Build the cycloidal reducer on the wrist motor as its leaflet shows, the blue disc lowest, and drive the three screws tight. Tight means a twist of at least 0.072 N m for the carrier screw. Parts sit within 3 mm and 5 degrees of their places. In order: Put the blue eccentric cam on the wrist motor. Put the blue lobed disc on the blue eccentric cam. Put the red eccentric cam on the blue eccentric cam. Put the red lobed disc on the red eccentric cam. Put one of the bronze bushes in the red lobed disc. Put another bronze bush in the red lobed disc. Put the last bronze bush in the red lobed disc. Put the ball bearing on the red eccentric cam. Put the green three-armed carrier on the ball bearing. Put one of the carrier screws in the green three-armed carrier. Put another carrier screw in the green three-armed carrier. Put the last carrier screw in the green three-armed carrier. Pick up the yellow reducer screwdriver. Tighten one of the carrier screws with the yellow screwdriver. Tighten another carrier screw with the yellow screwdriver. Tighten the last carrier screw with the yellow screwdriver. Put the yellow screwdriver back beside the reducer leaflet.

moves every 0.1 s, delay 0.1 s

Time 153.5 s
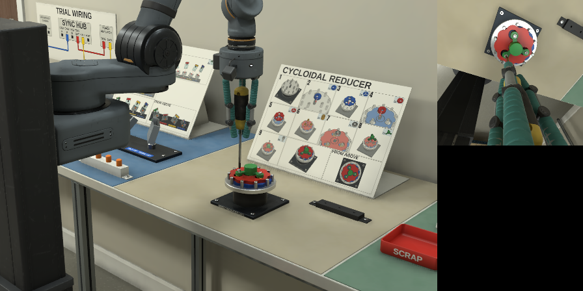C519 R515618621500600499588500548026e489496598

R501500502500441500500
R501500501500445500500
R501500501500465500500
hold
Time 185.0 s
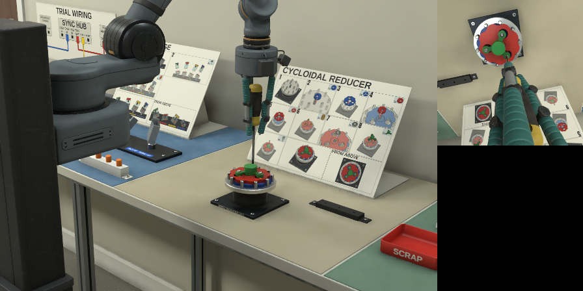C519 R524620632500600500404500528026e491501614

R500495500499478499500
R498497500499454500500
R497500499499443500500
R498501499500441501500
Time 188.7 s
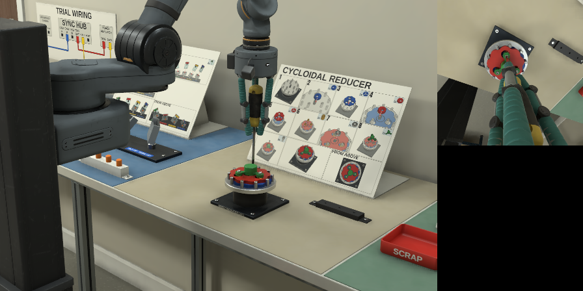C519 R524620630500600499593500536026e495501605

R499502501501560500500
R499502502501560500500
R499502502500559500500
R500502502500559500500
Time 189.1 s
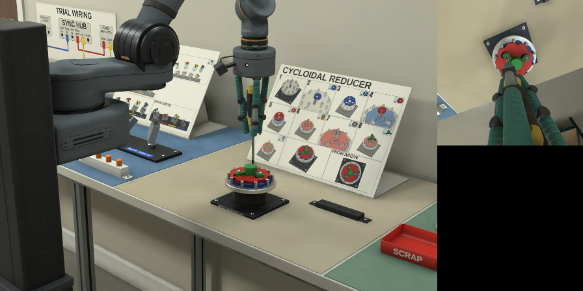C519 R522620630500600500587500450026e494500607

R500503502501560500500
R501503502501560499500
R501503502501560499500e499501504
R502503503500560499500
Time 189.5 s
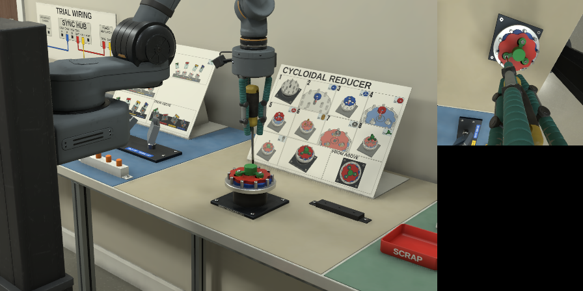C519 R522620631500600500518500402026e493500609

R503503502500560499500
R503503502501560499500
R503503501501559499500
R504503501500559499500
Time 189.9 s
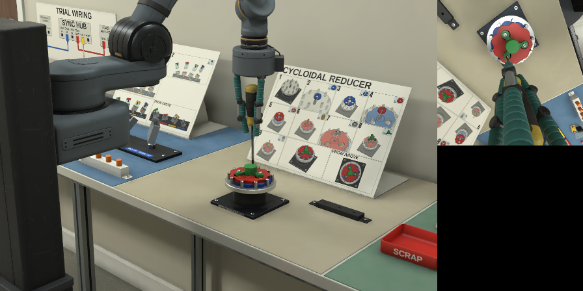C519 R522620632500600500435500424026e492500611

R504503501500560499500
R504503500500560499500
R503502499500556499500
R503499499500535499500
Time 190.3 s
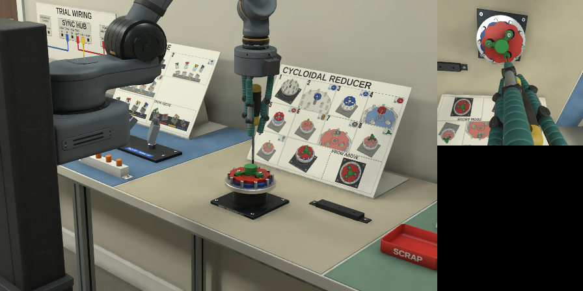C519 R523620632500600500400500501026e491501614

R501496500500509499500
R500496500500478499500
R498498500499454500500
R497500500499443500500
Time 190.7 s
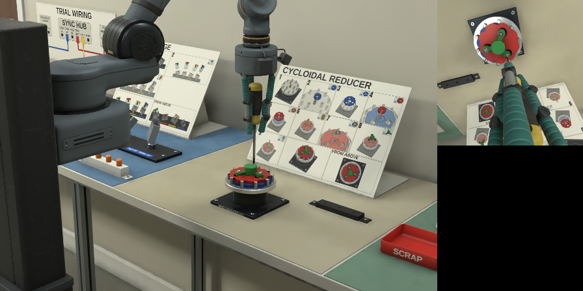C519 R524619632501600500402501518026e490500613

R498500500500442500500
R498500499500442501500
R498499498500441501500
R498499498500441501500
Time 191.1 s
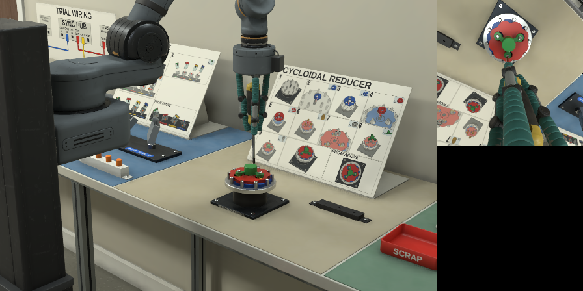C519 R523619632501600499422500437026e491500612

R499500498500441500500e505500491
R499500497499441500500
R499500497499441500500
R500500498500442501500
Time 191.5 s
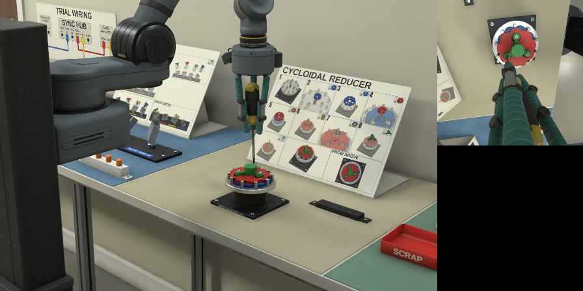C519 R522619631501600499499499400026e492499609

R501500498500442501500
R502500498500441501500
R502500498500441500500
R502500499500441500500
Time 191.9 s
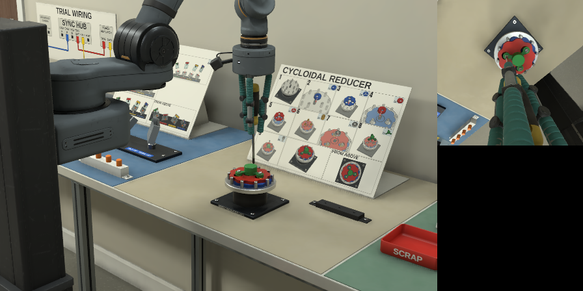C519 R523619630500600500576500435026e493500606

R502499499499441500500
R502500499499441500500
R502500500500441500500
R502500501500441500500
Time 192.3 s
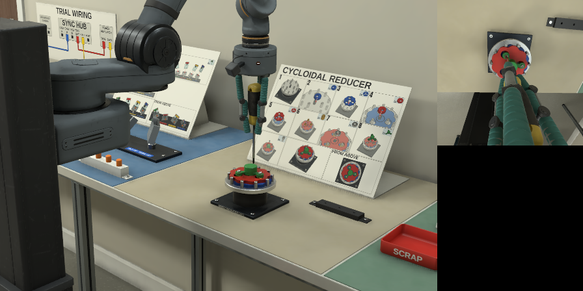C519 R523619630501600499598500517026e495501604

R502499501500441500500
R502500502499441500500
R501500502499445500500
R501500502500465500500
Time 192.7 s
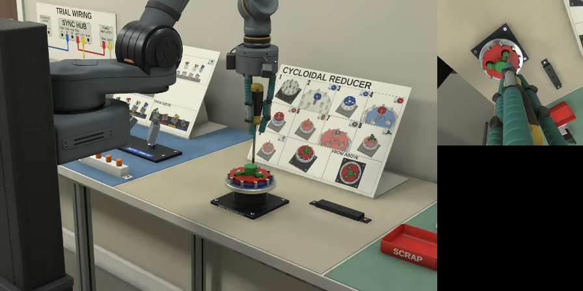C519 R524619630500600499550500587026e496502603

hold
hold
R500499500500500500500
hold
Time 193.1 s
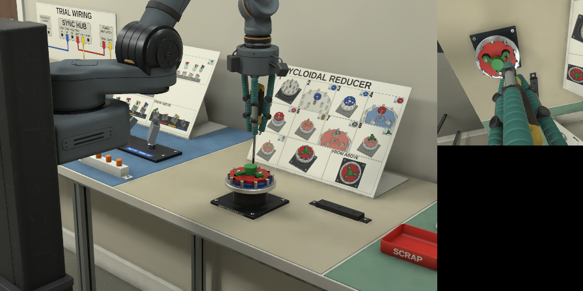C519 R525619631500600500521500598026e496502602

R500500500
hold
R500501500
R500502500
R500504500
R499504500500504500500
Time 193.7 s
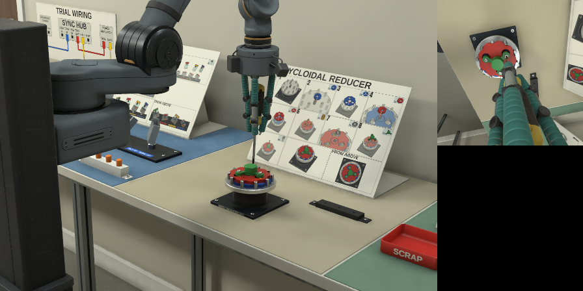C519 R525619631500600500521500598026e496502603

R500503499500524499500
R499502499501546499500
R499503498501557500500
R499503499500559501500
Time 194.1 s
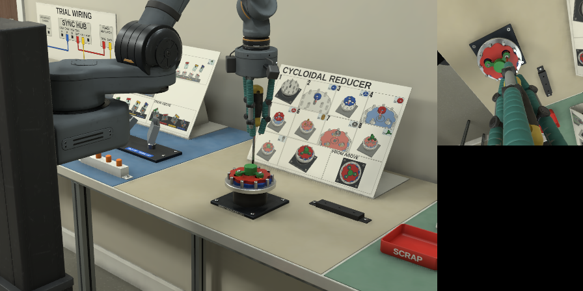C519 R524620630501600500552500585026e496502603

R499503500500560501500
R499503500501560500500
R499503500501559500500
R499503501501559500500
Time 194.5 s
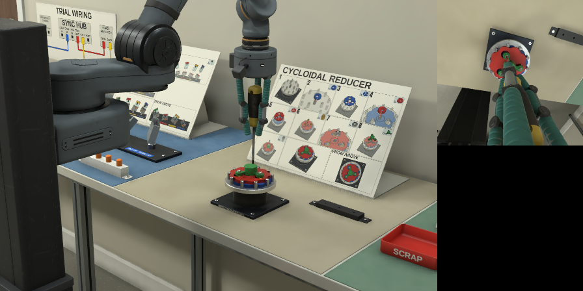C519 R523620630501600499599500514026e495501605

R499503502500560500500
R499503502501560499500
R500503502501560499500
R501503502501559500500
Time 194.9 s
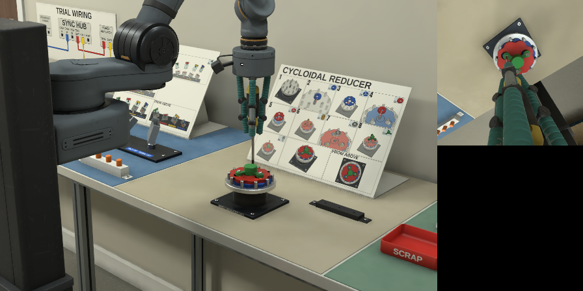C519 R522620630501600499574499433026e494500607

R502503502501559500500
R502503502501560499500
R502503502501560499500
R502503502500560499500
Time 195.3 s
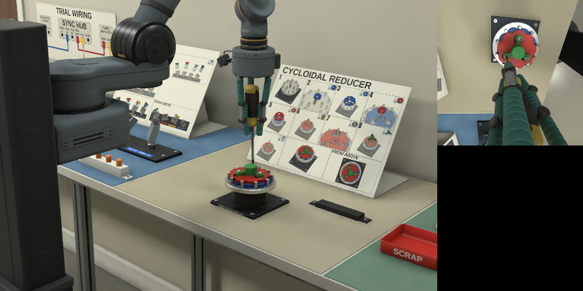C519 R522620631500600499496499400026e493500610

R503503502500560499500
R503503501500560499500e501501503
R504503500501560499500
R504503500501560499500
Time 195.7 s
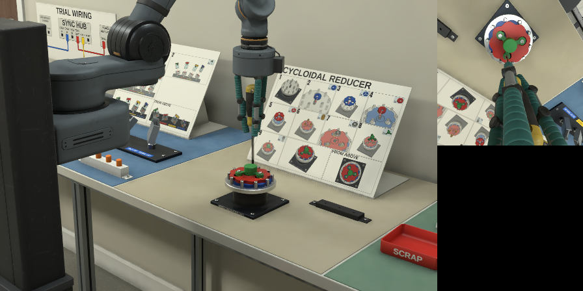C519 R522620632500600499420500440026e492500612

R504503500500560499500
R503502500499555499500
R502499499500535499500
R502496499501509499500
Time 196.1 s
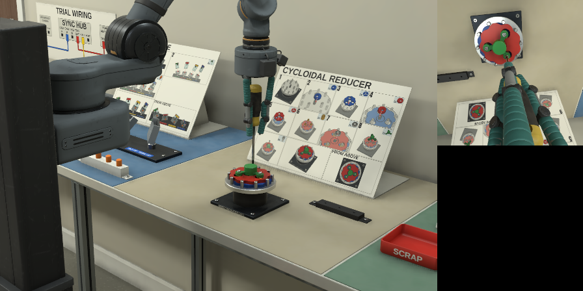C519 R524620632500600499402500521026e492501614

R501496499500478500500
R499498500499454500500
R497500501499443500500
R497500500500442500500
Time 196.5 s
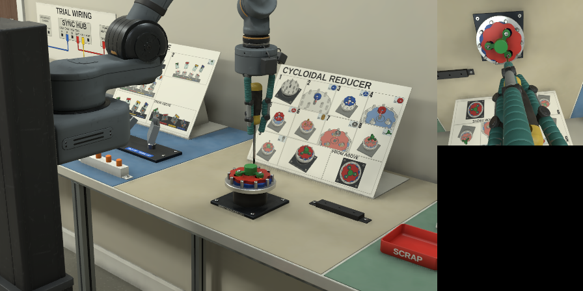C519 R524619632501600499400501497026e491500613

R497500499500442501500
R498500498500442501500
R499500498500441501500
R499500498500441500500
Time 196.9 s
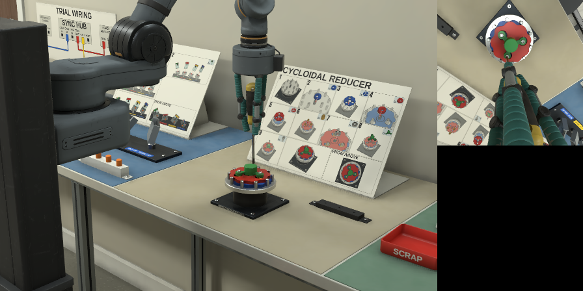C519 R523619632501600499438500422026e492500611

R499500498500441500500
R499499497500441500500
R500499498499441500500
R501500498499441500500
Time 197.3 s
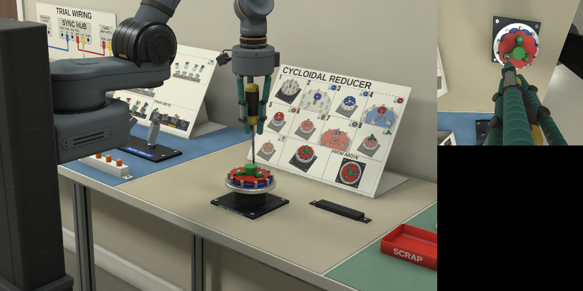C519 R522619631501600500521500402026e493499608

R502500498499441501500
R502500498500441501500
R502500499500441501500
R502500499500441500500
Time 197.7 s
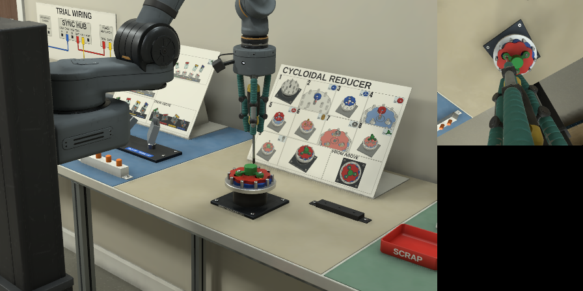C519 R523619630500600500589500454026e494500605

R502500500500441500500
R502500500500442500500
R502500501499442500500
R502499501500441499500
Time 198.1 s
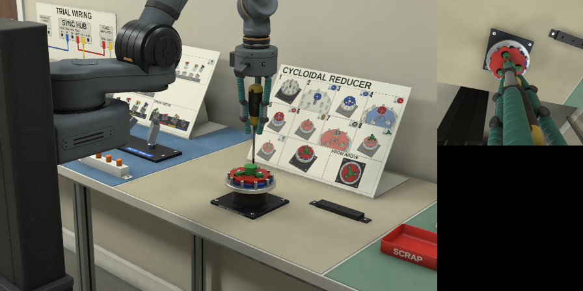C519 R524619630500600500592500538026e495501604

R501500502500440500500
R501500502500445500500
R501500501500466500500
R500500500500487500500
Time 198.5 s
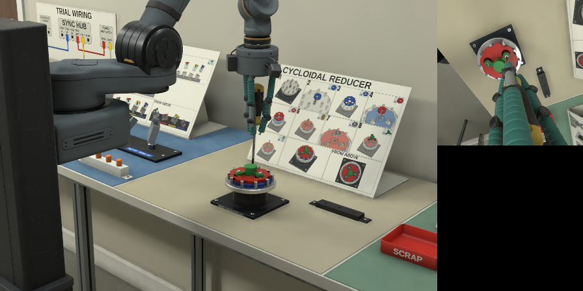C519 R524619631500600500532500595026e496502603

hold
R500499500
hold
hold
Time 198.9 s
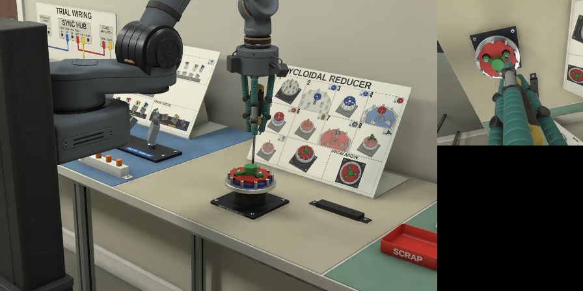C519 R524619631500600500520500598026e496502602

R500501500
R500503500
R500504500
R500504500500504500500
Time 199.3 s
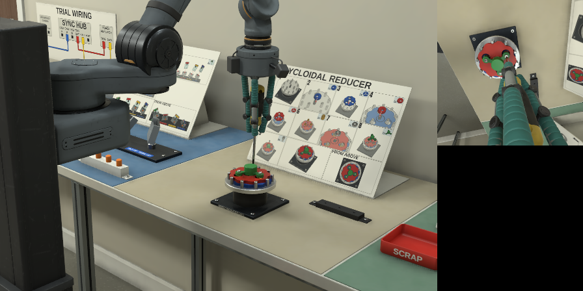C519 R525620631500600500520500598026e496502603

R500503500500524499500
R499503499500546499500
R499503499500557500500
R499503499501559501500
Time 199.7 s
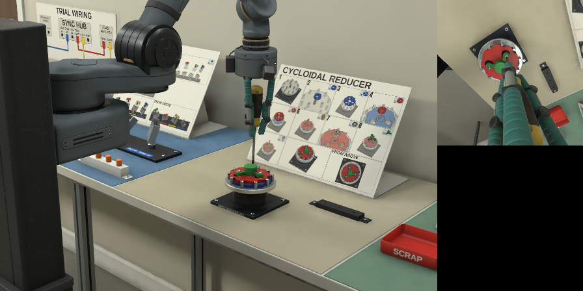C519 R524620630501600499561500579026e496502604

R499503499501560500500
R499503500501560500500
R499503501500559500500
R499503501501559500500
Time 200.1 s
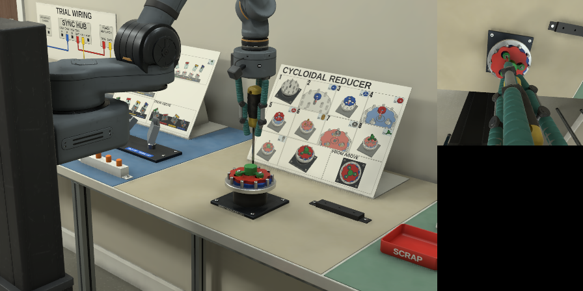C519 R523620630501600499600500503026e495501605

R499503501501560500500
R500503501501560500500
R500503502501560500500
R500503502501560499500
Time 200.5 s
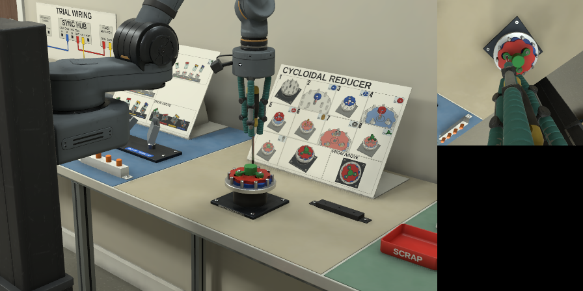C519 R522620630500600499567500425026e494500607

R501503502500560499500
R502503502500560500500
R502503502501560500500e501502503
R502503502501560499500
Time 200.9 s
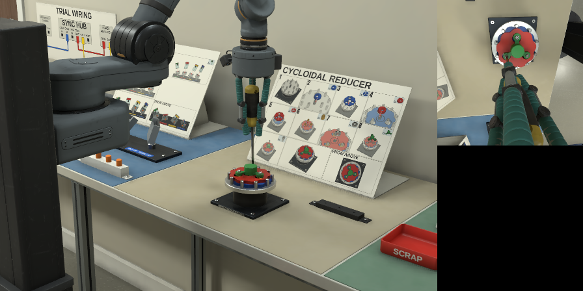C519 R522620631500600499485499401026e493500610

R503503501501559499500
R503503501500560499500
R504503501499560499500
R504503500500559499500
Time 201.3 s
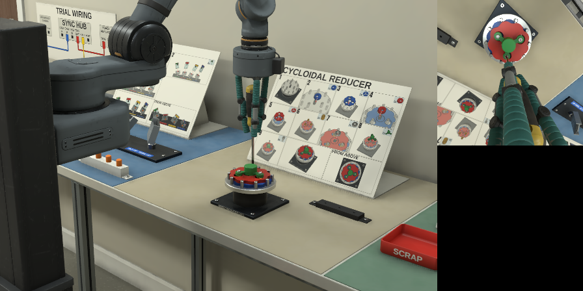C519 R523620632500600500414500449026e493500611

R504503499501560499500
R503503499500556499500
R503500500499535499500
R501496500499509499500
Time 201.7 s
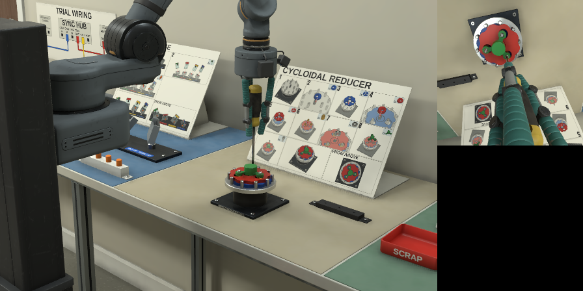C519 R524620632500600500404500527026e492501613

R500496499500478500500
R499498499500454500500
R498500499500444500500
R497500500500442500500
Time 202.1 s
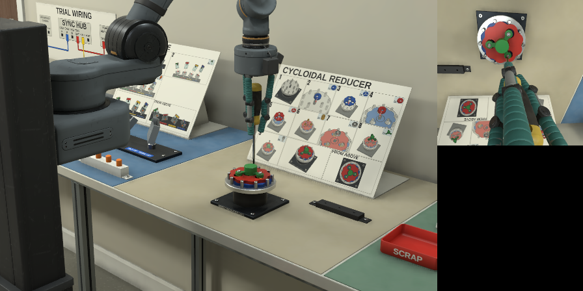C519 R523619632501600499401501486026e491500613

R497500500500441501500
R498500499499441501500
R499500498500441500500
R499500498500441500500
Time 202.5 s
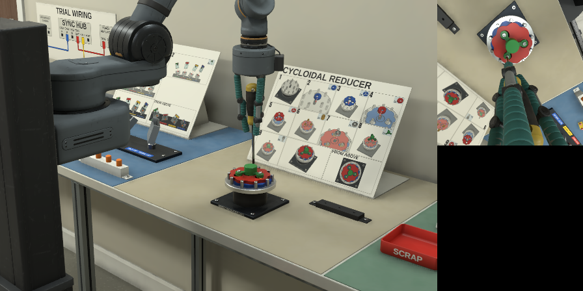C519 R523619632501600499447500415026e492500611

R499499498500441500500
R500499497499441501500
R500500497499442501500
R501501498500441500500
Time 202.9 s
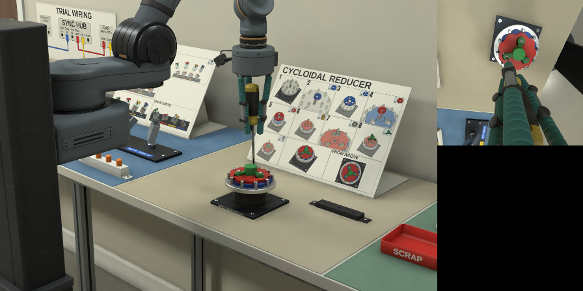C519 R522619631501600499532499405026e493499608

R501500498500441500500
R501499498499441501500
R502499499499441501500
R503500500500441500500
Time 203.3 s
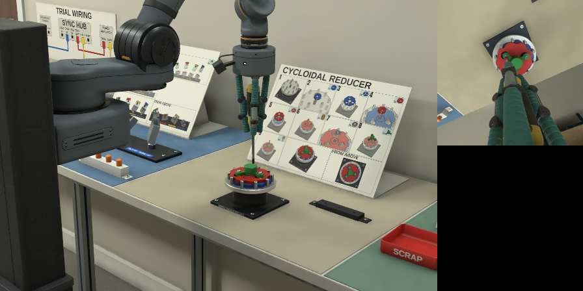C519 R523619630500600499593499464026e494500606

R502501500500442500500
R502500500500442500500
R502499501500441500500
R502500501499441500500
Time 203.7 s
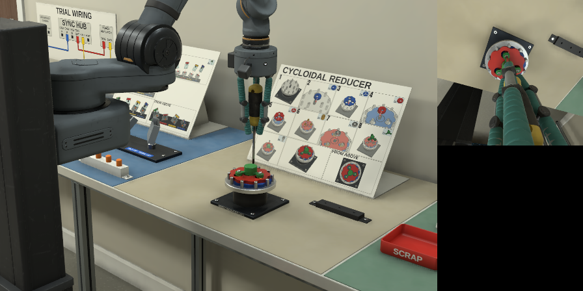C519 R524619630501600500588500548026e495501604

R502500501499441500500
R501500502500445500500
R501500501500465500500
R500500500500487500500
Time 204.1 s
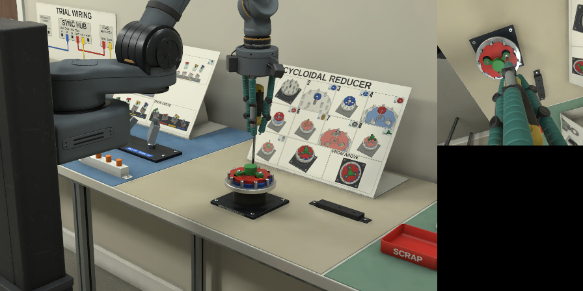C519 R524620631501600500525500597026e496502603

hold
hold
R500500500500500500500
R500502500
R500504500
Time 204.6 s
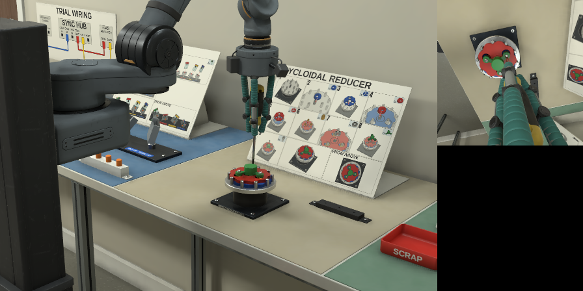C519 R524620631501600500520500598026e496502603

R500504500500504500500
R500503499500524500500
R500503499500546500500
R499503499500557500500
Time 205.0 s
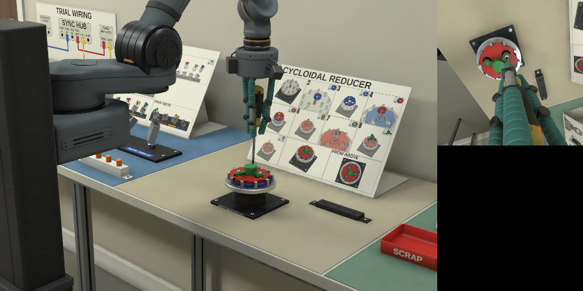C519 R524620630501600500543500590026e496502603

R499503499500559500500
R499503499501560500500
R499503499501560500500
R499503500501560500500e500501502
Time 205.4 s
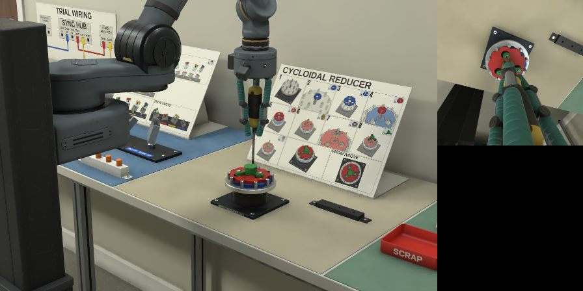C519 R523620630501600500597500525026e496501605

R499503501500560500500
R499503501500559500500
R500503502501559500500
R500503502501560500500
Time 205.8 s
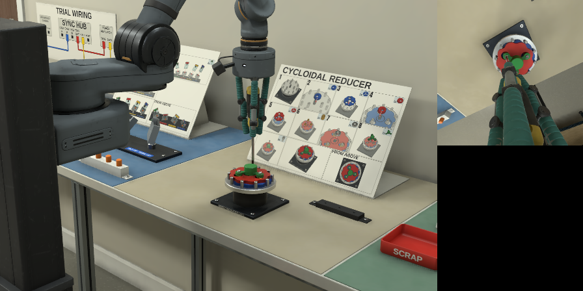C519 R522620630500600499581499442026e495501606

R500503502501560500500
R501503502500560499500
R501503502500560499500
R502503502500560499500
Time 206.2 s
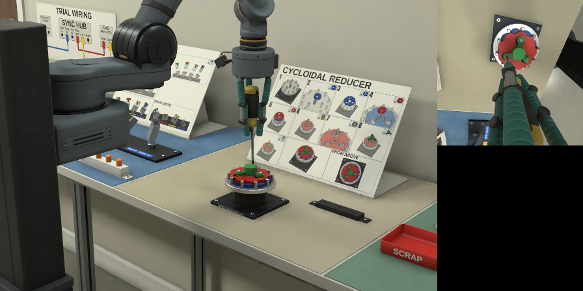C519 R522620631500600499506499400026e494500608

R503503501501559499500
R503503501501559500500
R503503501500560499500
R503503501500560499500
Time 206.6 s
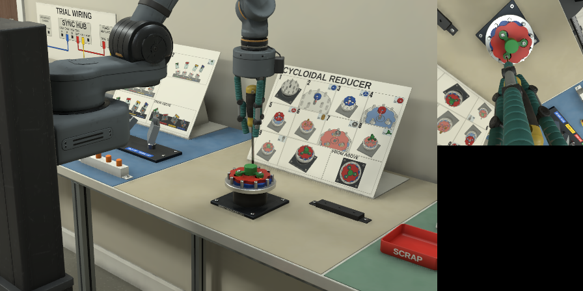C519 R522621632500600500427500431026e493500611

R503503500500560499500
R504503499500560500500
R504503499500556500500
R502500499500535499500
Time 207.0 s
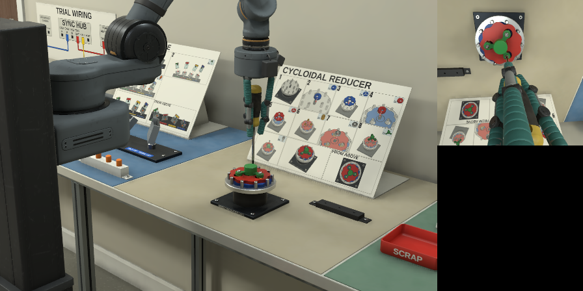C519 R524621632500600500401500512026e492501613

R501497500499509499500
R500496500499478499500e501497496
R499498500499454500500e503498494
R498500499500443501500
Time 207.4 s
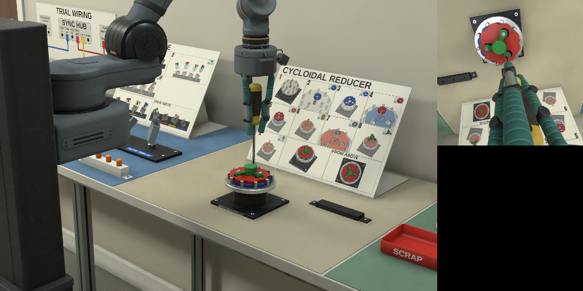C519 R524620632501600499400501508026e491500613

R497500500500442501500
R497499500500441500500
R498500499500441500500
R498500498500441501500
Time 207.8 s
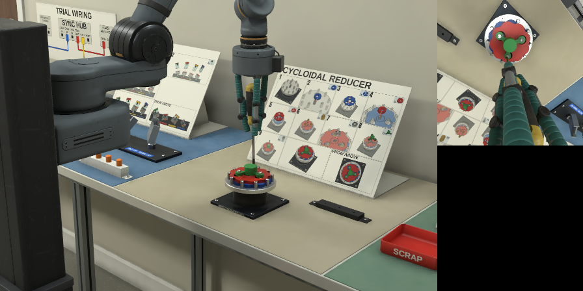C519 R523620632501600499430500428026e492500611

R499500497500442501500
R500500497500441501500
R500500498499441500500
R500500498499441500500
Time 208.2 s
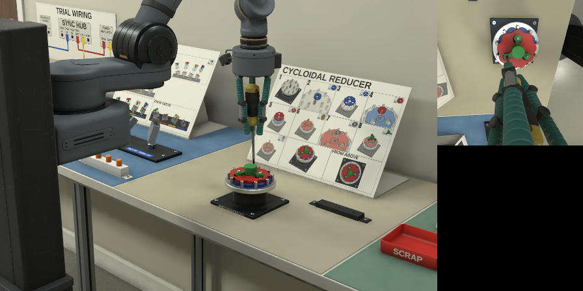C519 R522620631501600500510500400026e493500608

R500500498500441500500
R501499498500441501500
R502499498499441501500
R502500499499441500500
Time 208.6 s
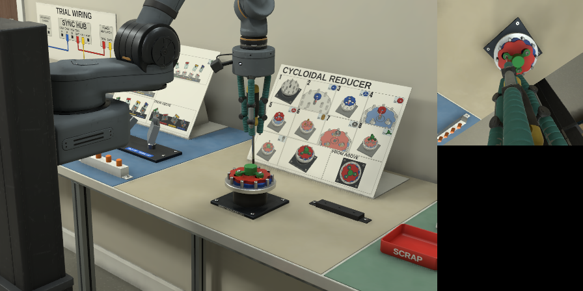C519 R523619630501600500583499444026e494500606

R502501499500441500500
R502500500500441500500
R502499500500441500500
R502499501499441500500
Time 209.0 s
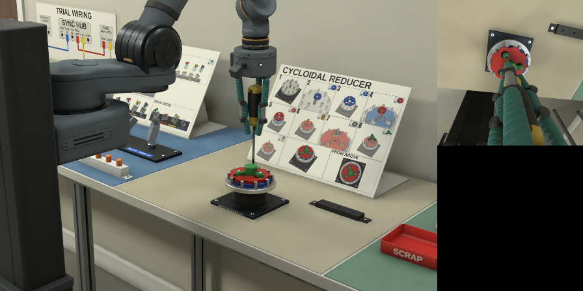C519 R523620630501600500596499528026e495501604

R502500501499441500500
R502500502499441500500
R501500502500445500500
R501500501500466500500
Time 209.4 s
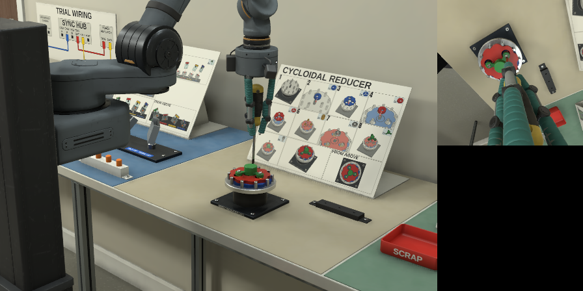C519 R524620631501600499540500592026e496502603

R500500500500488500500
R500500500500498500500
hold
hold
